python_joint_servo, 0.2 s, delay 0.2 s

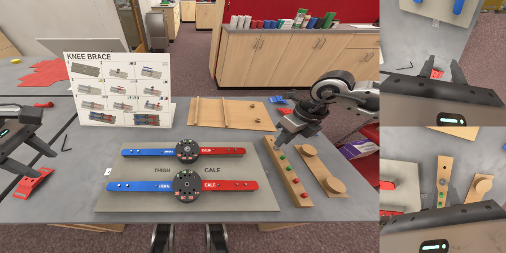R joints 75 73 -79 115 -95 89 22, 381 -322 70, 0 0 -100, 34 -94 0, 25. L joints 117 97 -102 137 -81 102 -48, 260 350 151, 0 0 -100, -100 -1 0, 40. Torso joints 335. Base. Head 0 47. Camera 120 0 427, 68 0 -73, 0 -100 0
right.servo_j([1.316, 1.268, -1.380, 2.011, -1.662, 1.558, 0.385])
right.gripper.move(0.025)
left.servo_j([2.035, 1.691, -1.781, 2.391, -1.421, 1.785, -0.841])
left.gripper.move(0.040)
torso.move(0.335)
base.move(0.000, 0.000, 0.000)
head.move(0.000, 0.820)

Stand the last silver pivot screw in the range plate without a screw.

right.servo_j([1.301, 1.261, -1.461, 1.997, -1.708, 1.473, 0.387])
